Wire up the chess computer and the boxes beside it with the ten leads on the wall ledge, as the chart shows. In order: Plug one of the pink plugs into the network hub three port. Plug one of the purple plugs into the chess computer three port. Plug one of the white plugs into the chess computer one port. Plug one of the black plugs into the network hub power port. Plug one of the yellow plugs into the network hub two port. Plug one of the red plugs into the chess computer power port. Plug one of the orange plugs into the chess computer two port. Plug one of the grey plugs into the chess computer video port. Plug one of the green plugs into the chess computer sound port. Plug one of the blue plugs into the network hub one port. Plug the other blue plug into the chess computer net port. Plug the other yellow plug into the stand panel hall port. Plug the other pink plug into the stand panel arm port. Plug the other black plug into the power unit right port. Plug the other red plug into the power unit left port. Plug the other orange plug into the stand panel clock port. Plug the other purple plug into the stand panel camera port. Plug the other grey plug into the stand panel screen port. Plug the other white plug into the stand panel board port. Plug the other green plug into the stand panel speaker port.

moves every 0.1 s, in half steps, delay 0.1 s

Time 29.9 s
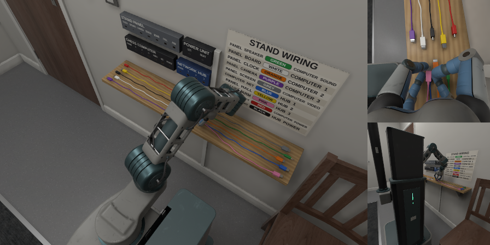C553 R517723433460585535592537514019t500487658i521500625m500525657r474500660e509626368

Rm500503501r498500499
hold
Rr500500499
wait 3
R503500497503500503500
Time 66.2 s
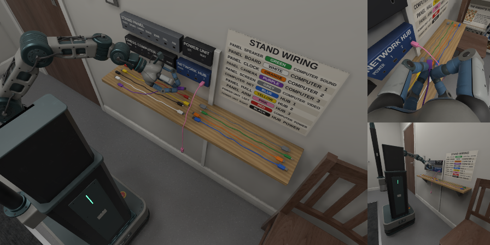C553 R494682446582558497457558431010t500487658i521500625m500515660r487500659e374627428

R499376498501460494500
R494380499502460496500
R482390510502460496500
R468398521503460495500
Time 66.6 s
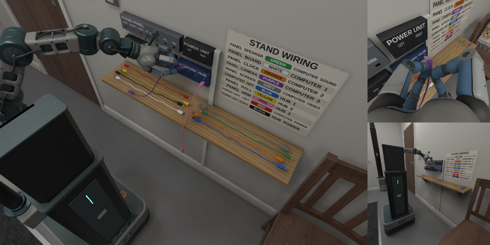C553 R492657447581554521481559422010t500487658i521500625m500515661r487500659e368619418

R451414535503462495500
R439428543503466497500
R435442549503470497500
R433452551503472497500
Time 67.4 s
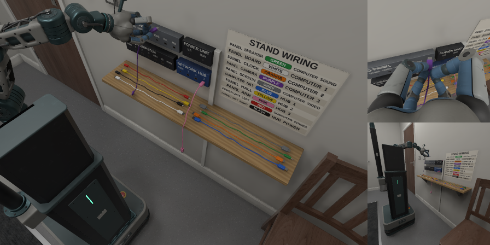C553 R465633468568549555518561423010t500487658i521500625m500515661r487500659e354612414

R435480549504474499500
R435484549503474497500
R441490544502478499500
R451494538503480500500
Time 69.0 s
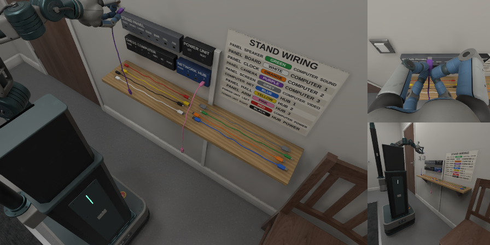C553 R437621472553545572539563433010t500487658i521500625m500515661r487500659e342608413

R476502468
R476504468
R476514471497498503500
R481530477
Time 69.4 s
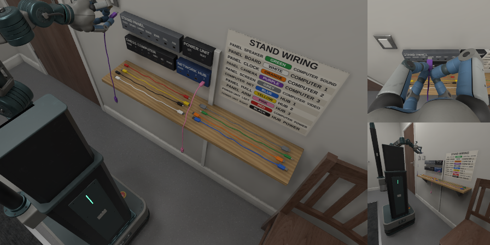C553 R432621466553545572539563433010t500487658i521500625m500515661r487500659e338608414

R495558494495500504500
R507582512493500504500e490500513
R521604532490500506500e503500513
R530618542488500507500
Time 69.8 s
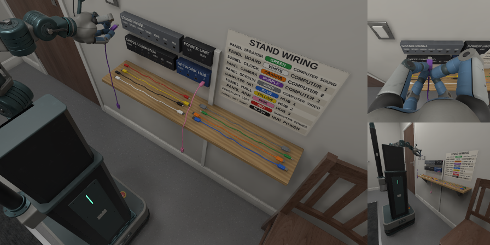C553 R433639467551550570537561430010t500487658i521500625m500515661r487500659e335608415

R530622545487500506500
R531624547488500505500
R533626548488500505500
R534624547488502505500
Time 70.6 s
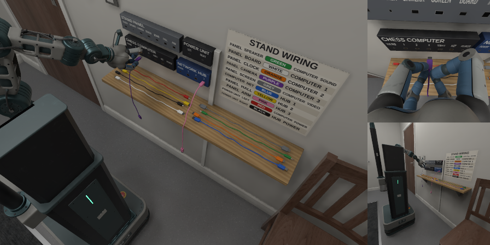C553 R447688487545565561533552421010t500487658i521500625m500515661r487500659e361612421

R521528532498502501500
R515510521
R507500512
hold
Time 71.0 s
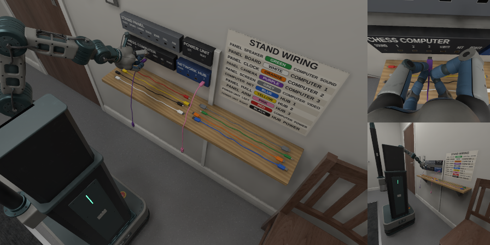C553 R450692492545566560532551420010t500487658i521500625m500515661r487500659e366614425

hold
hold
hold
hold
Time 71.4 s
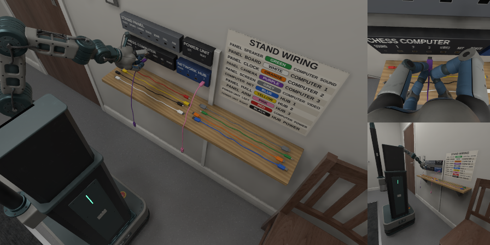C553 R450692492545566560532551420010t500487658i521500625m500515661r487500659e366614425

hold
hold
hold
hold
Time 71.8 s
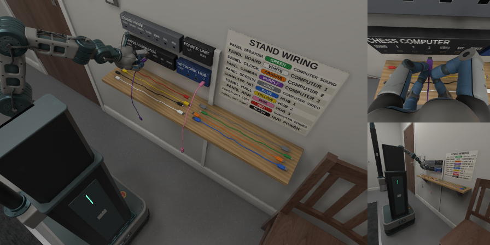C553 R450692492545566560532551420010t500487658i521500625m500515661r487500659e366614425

hold
hold
hold
hold
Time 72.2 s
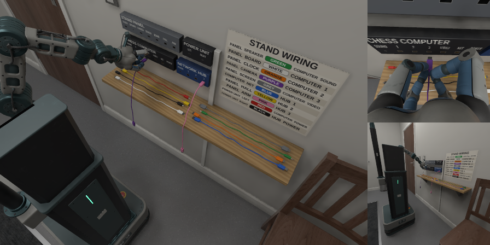C553 R450692492545566560532551420010t500487658i521500625m500515661r487500659e366614425

hold
R503500503499498498500
R505500506
R508500509498496501500
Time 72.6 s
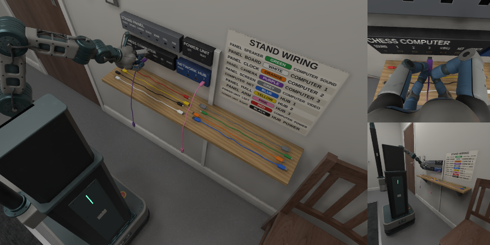C553 R451692493545566560533551420010t500487658i521500625m500515661r487500659e367614425

R508500509498492501500
R509500511498492501500
R509498511
R506500510500498500500
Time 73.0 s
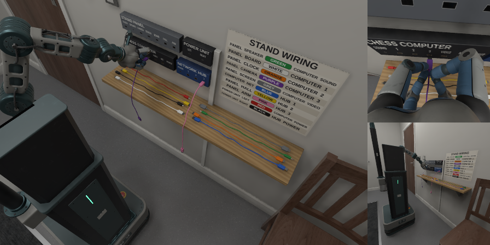C553 R452692495542567562536550421010t500487658i521500625m500515661r487500659e369615426

R505500509
R506500508
R506500508
R506498508
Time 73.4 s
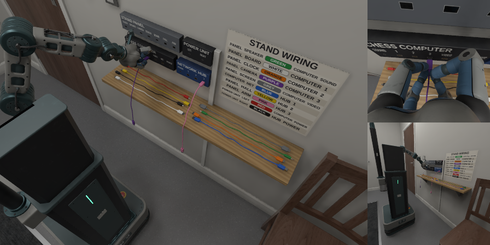C553 R453692496542567562536550421010t500487658i521500625m500516661r487500659e371615427

R505498509
hold
hold
hold
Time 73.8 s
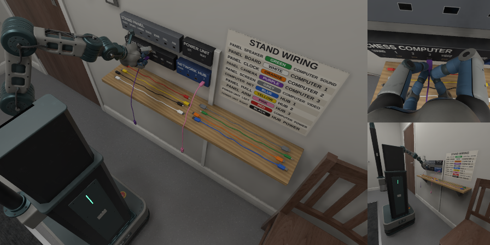C553 R454692497541567561536550421010t500487658i521500625m500516661r487500659e372616427

hold
hold
hold
R505498509
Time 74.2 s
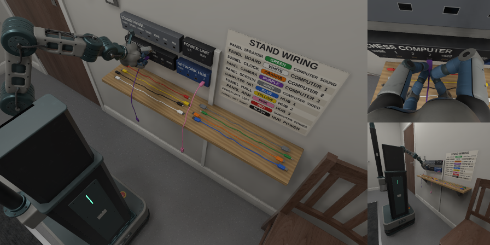C553 R454692497542567561536550421010t500487658i521500625m500516661r487500659e372616427

R506498510
R509498514
R511498517
R510498518
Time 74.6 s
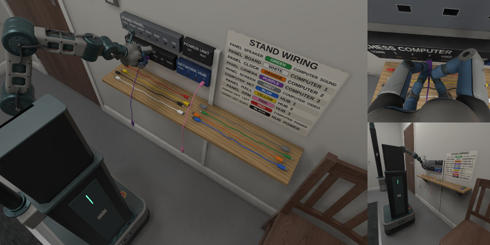C553 R455692498541567561536550421011t500487658i521500625m500516661r487500659e372616428

R508500516
hold
R509500511
R504500505
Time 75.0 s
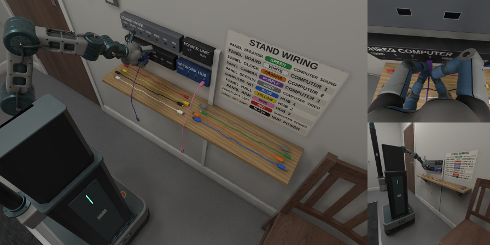C553 R455692498541568561536550421011t500487658i521500625m500516661r487500659e373616428

R500500500
R500500500
hold
hold
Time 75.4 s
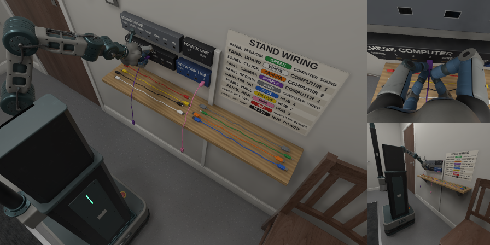C553 R455692498542567562536550421011t500487658i521500625m500516661r487500659e372616428

Rm500506500r494500500
hold
Rm500506500r494500500
Rm500506501r494500500
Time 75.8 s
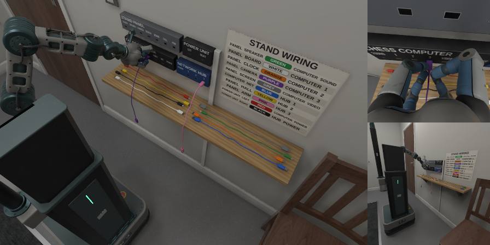C553 R455692498542567562537550422016t500487658i521500625m500521661r482500659e372616428

Rm500504499r494500500
Rm500505499r494500500
Rm500504499r494500499
Rm500502499r496500499
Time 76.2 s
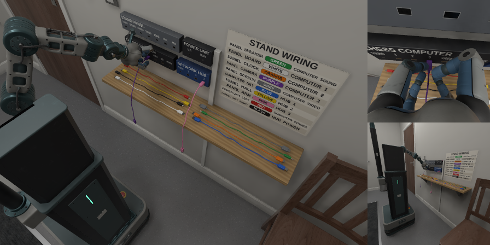C553 R455692498542566562537550422021t500487658i521500625m500527660r475500659e372616428

Rm500500498r498500499
Rm500499498
hold
hold
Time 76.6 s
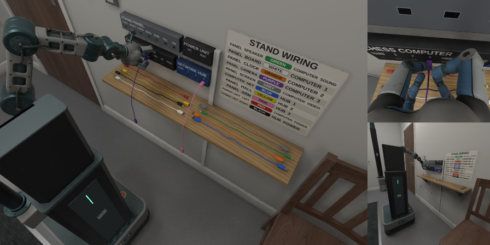C553 R455692498542566562537550422021t500487658i521500625m500526658r474500658e372616428

hold
hold
hold
hold
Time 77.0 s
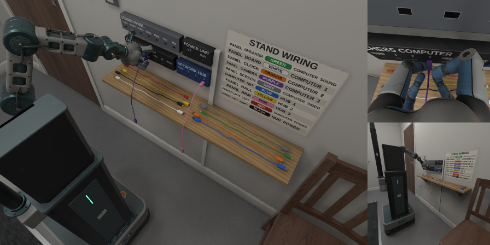C553 R455692498542566562537550422021t500487658i521500625m500526658r474500658e372616428

hold
hold
hold
hold
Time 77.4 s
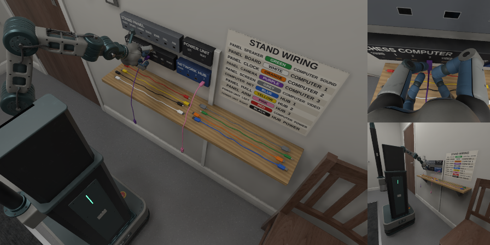C553 R455692498542566562537550422021t500487658i521500625m500526658r474500658e372616428

hold
hold
R496496495
R494492490
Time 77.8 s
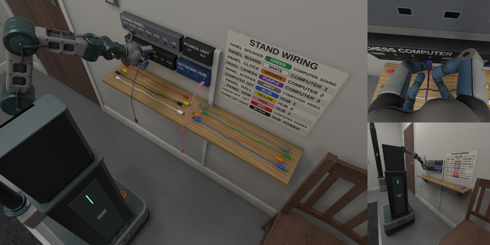C553 R454692498542566562537550422021t500487658i521500625m500526658r474500658e372616427

R485484479
R477476467500502500500
R479476453500508500500
R485478448500516500500
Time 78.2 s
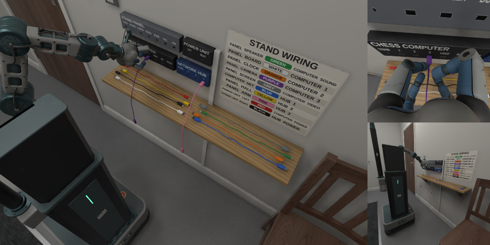C553 R451688491544566561535550421021t500487658i521500625m500526658r474500658e365613424

R499488446501528502500
R515500449503540500500
R531510453502550499500
R541516458502556499500
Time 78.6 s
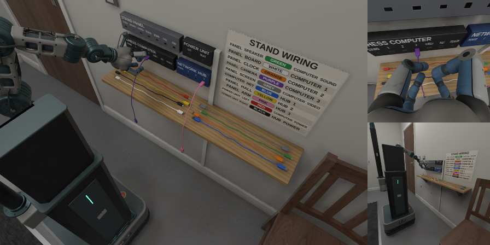C553 R452687481556565551516552416021t500487658i521500625m500526658r474500658e359611421

R545518460502558499500
R545518460503558497500
R545518460502558496500
R545518460502558496500
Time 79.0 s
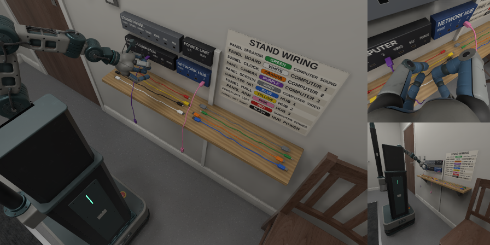C553 R462690471572564525481554418021t500487658i521500625m500526658r474500658e359612425

R548520460500558497500
R548524460500558497500
R546536464499556496500
R545548470499554496500
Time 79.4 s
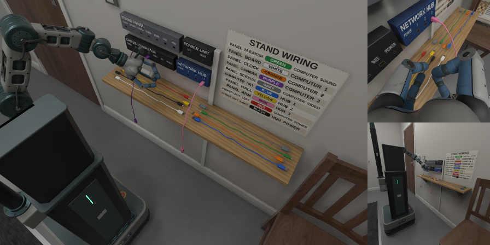C553 R472695461578563494450555433021t500487658i521500625m500526658r474500658e367618435

R545564476500552497500
R545576478499550498500e576586572
R540574482499544498500e565604563
R533566486499536498500e550604547
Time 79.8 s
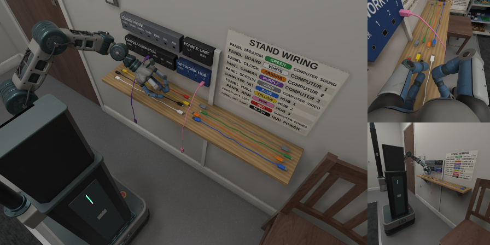C553 R482711454569562463428555458021t500487658i521500625m500526658r474500658e385637452

R522548489500526500500e536580530
R515530493500516500500e523552518
R507514496e512524508
Re505506503
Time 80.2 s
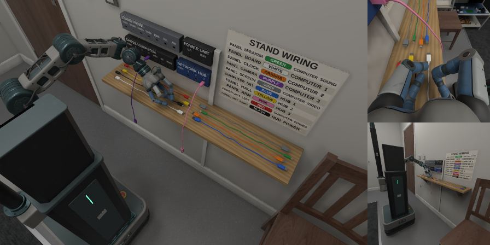C553 R486718452564562454423555468021t500487658i521500625m500526658r474500658e391649457

hold
hold
hold
R509502495503500503500
R521502485506500508500
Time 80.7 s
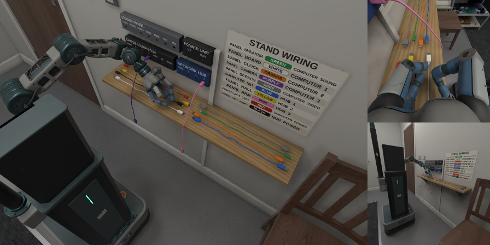C553 R486718452564562454423555468021t500487658i521500625m500526658r474500658e391649457

R539504472511500517500
R550504466516498523500
R556506461518498524500
R555510459518498524500
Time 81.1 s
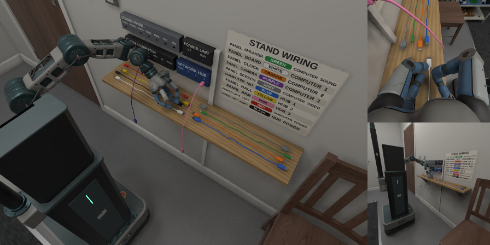C553 R494720447555573460417548472021t500487658i521500625m500526658r474500658e401646450

R545514470514498520500
R530518477510498512500
R513518487
R501516486
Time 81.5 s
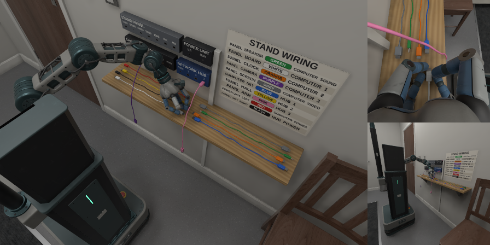C553 R502723441546583468412540475021t500487658i521500625m500526658r474500658e409647444

R494510487500500500500
R490502485
R487500485497500497500r499500500
R484500490492500491500m500501500r499500499
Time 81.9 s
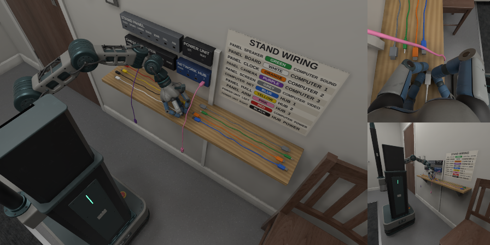C553 R501725438546583468412540475020t500487658i521500625m500526658r474500658e407646443

R482500500486500480500
R479500509481500471500
R480500514479500468500
R482502515477500470500r500500501
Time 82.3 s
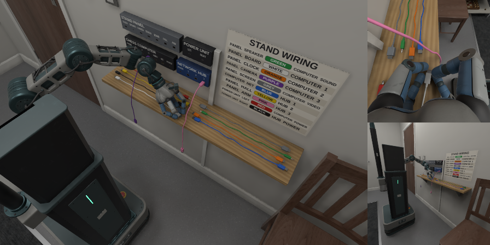C553 R498725437556573461417548472021t500487658i521500625m500526657r473500657e402648446

R488504510484500477500
R492506506491500486500
R497508503
R498508501m500502501
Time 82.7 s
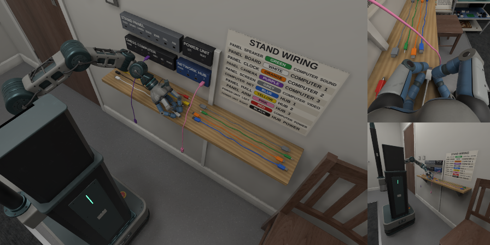C553 R496725439567558454426558465020t500487658i521500625m500525657r474500657e397653451

R500508500m500503501r497500501
R500508500m500505502r496500502
Rm500507503r494500502
Rm500508503r493500503
Rm500494501r506500501
Rm500486494r509500498
Rm500487494r508500498
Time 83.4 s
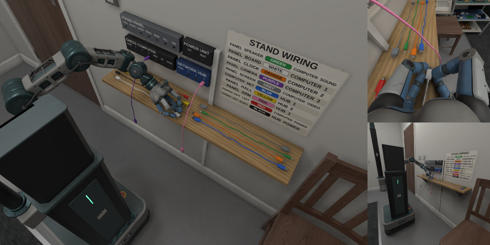C553 R495725440568557454427558465017t500487658i521500625m500523658r477500658e397654452

Rm500491495r503500499
Rm500493496r502501499
hold
hold
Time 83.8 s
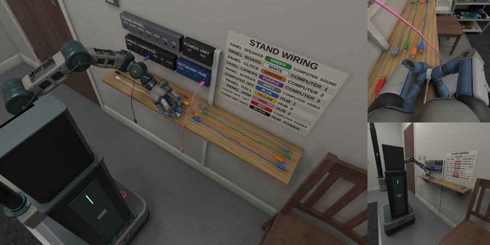C553 R495725440568557454427558465016t500487658i521500625m500521656r478500657e397654452

Rm500493497r502501500
hold
hold
R502498499
R502492499
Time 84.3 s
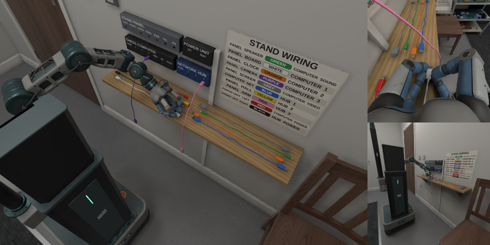C553 R495725440567557454426558465016t500487658i521500625m500521656r478500658e397653452

R509484498500498500500
R518478500500494500500r505500498
R537482498500490500500m500495498r503500500
R553490498500484500500r501500500
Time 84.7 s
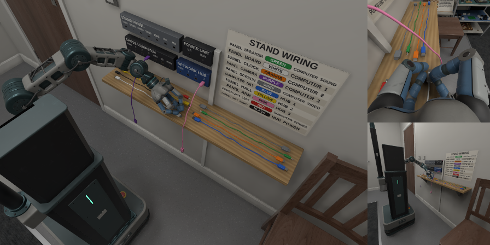C553 R500721439569557456428558462009t500487658i521500625m500514653r481500657e398652450

R564496496500480500500
R564498496500478500500
R561500496500480500500
R556502498502482499500
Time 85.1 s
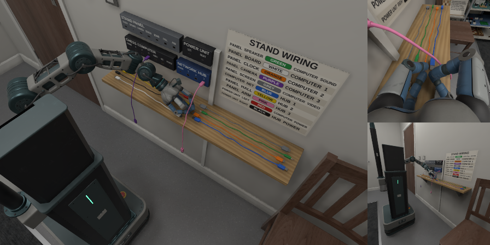C553 R513721439574558466434557452007t500487658i521500625m500512653r481500658e405652445

R538506499502488499500
R520512499500492500500
R507510502
R503508500
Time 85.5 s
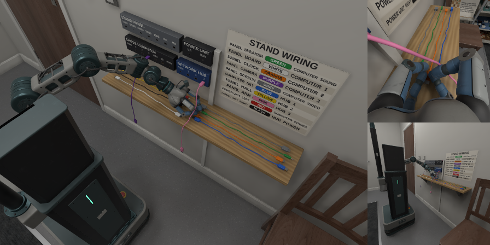C553 R519723439576558471437557448007t500487658i521500624m500512653r481500658e409653443

hold
hold
hold
hold
